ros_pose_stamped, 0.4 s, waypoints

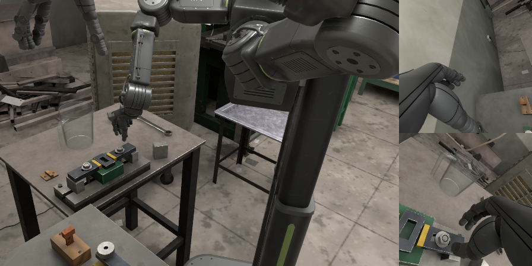R 444 -45 928, 0 0 -100, 69 -73 0, 29, tips 13 19 104, 20 60 106, 5 60 105, -8 34 55, -18 33 50. L 333 424 1380, 0 0 -100, -100 0 0, 81, tips 13 10 103, 18 -89 104, 3 -90 105, -11 -90 102, -24 -88 86. Base. Camera 83 873 1548, 10 -85 -52, -98 -17 8
right_pose: {position: {x: 0.4439, y: -0.0447, z: 0.9283}, orientation: {x: -0.930, y: -0.369, z: 0.000, w: 0.002}}
right_gripper: {position: 0.0287}
right_thumb: {thumb_x: 0.0127, thumb_y: 0.0188, thumb_z: 0.1044}
right_index: {index_x: 0.0197, index_y: 0.0598, index_z: 0.1055}
right_middle: {middle_x: 0.0055, middle_y: 0.0605, middle_z: 0.1048}
right_ring: {ring_x: -0.0084, ring_y: 0.0339, ring_z: 0.0553}
right_little: {little_x: -0.0180, little_y: 0.0326, little_z: 0.0500}
left_pose: {position: {x: 0.3328, y: 0.4242, z: 1.3803}, orientation: {x: 0.707, y: -0.707, z: 0.000, w: 0.002}}
left_gripper: {position: 0.0806}
left_thumb: {thumb_x: 0.0126, thumb_y: 0.0104, thumb_z: 0.1033}
left_index: {index_x: 0.0177, index_y: -0.0891, index_z: 0.1042}
left_middle: {middle_x: 0.0034, middle_y: -0.0896, middle_z: 0.1052}
left_ring: {ring_x: -0.0105, ring_y: -0.0901, ring_z: 0.1021}
left_little: {little_x: -0.0236, little_y: -0.0879, little_z: 0.0857}
base: {forward: 0.0000, left: 0.0000, turn_left: 0.000}

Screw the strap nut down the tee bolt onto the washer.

right_pose: {position: {x: 0.4474, y: -0.0438, z: 0.9136}, orientation: {x: -0.811, y: -0.585, z: -0.002, w: 0.001}}
right_gripper: {position: 0.0274}
right_thumb: {thumb_x: 0.0129, thumb_y: 0.0193, thumb_z: 0.1050}
right_index: {index_x: 0.0197, index_y: 0.0594, index_z: 0.1053}
right_middle: {middle_x: 0.0055, middle_y: 0.0595, middle_z: 0.1048}
right_ring: {ring_x: -0.0084, ring_y: 0.0339, ring_z: 0.0563}
right_little: {little_x: -0.0179, little_y: 0.0326, little_z: 0.0506}
